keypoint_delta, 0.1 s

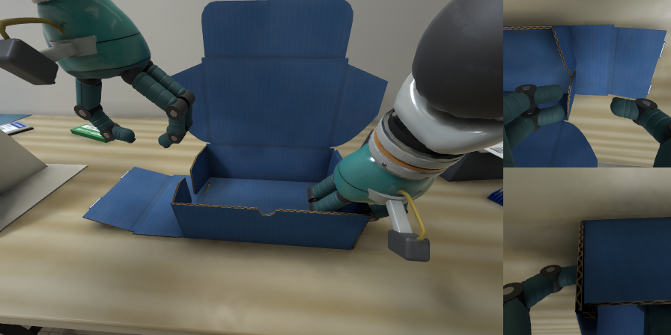R 137 227 202, 2 94 34, -100 0 7, 5, tips 0 -11 128, 12 11 131, -12 11 130. L -134 120 238, 11 98 15, -98 9 16, 44, tips 0 31 130, 12 -30 130, -12 -30 130. Base. Head 0 34. Camera 1046, 0 57 82, 100 0 0

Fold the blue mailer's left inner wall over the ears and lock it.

R500501500496500500505500499t500507496i500493496m500496498 L466503492508501496509495504t500500500i500500500m500500500 B500500500 E501500
